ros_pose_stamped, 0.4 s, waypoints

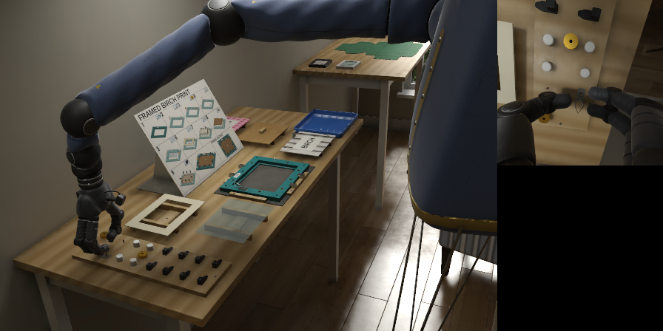R 913 82 48, -2 0 -100, 10 99 0, 24, tips 0 -24 158, 15 22 160, -15 22 160. Base. Camera 228 1042 773, 26 -87 -43, -96 -26 -6
pose: {position: {x: 0.9133, y: 0.0820, z: 0.0478}, orientation: {x: -0.051, y: -0.999, z: 0.000, w: 0.011}}
gripper: {position: 0.0243}
thumb: {thumb_x: 0.0000, thumb_y: -0.0245, thumb_z: 0.1584}
index: {index_x: 0.0152, index_y: 0.0222, index_z: 0.1600}
middle: {middle_x: -0.0152, middle_y: 0.0224, middle_z: 0.1600}
base: {forward: 0.0000, left: 0.0000, turn_left: 0.000}

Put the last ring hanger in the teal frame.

pose: {position: {x: 0.9190, y: 0.0867, z: 0.0432}, orientation: {x: -0.052, y: -0.999, z: 0.000, w: 0.005}}
gripper: {position: 0.0239}
thumb: {thumb_x: 0.0000, thumb_y: -0.0244, thumb_z: 0.1584}
index: {index_x: 0.0152, index_y: 0.0224, index_z: 0.1599}
middle: {middle_x: -0.0152, middle_y: 0.0225, middle_z: 0.1599}
base: {forward: -0.0003, left: 0.0005, turn_left: 0.001}
